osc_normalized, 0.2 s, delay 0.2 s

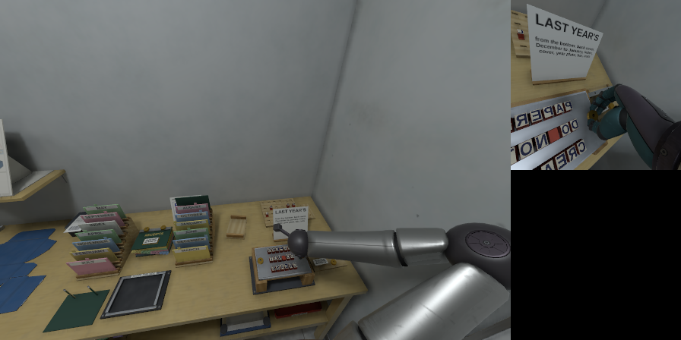R 423 -79 110, -1 3 -100, 70 -72 -3, 15, tips 16 33 123, 24 64 125, 6 63 125, -10 40 62, -21 39 56. Base. Camera 30 146 785, 84 -6 -54, -7 -100 0

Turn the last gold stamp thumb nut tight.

[0.007, 0.005, 0.004, -0.008, 0.015, -0.660, 0.97, -0.005, -0.001, 0.001, 0.000, 0.000, 0.000, 0.002, 0.004, 0.000, 0.000, 0.006, -0.008, 0.000, 0.004, -0.007, 0.000, 0.000, 0.000]
